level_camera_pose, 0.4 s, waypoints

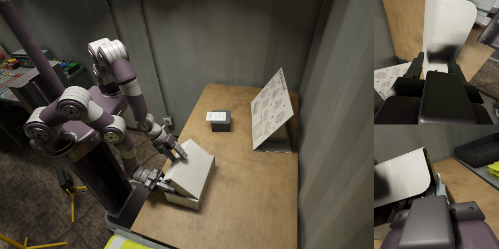R -167 819 492, 89 6 -44, -45 11 -89, 6. L -136 746 601, 47 87 -15, -82 49 30, 62. Base. Camera 928, -9 67 73, 99 13 0
R458705373589506456455511411006 L466686400547587485418549530062 B500500500

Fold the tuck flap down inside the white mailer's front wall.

R458704373589506455455511411000 L466686400547587485419550530062
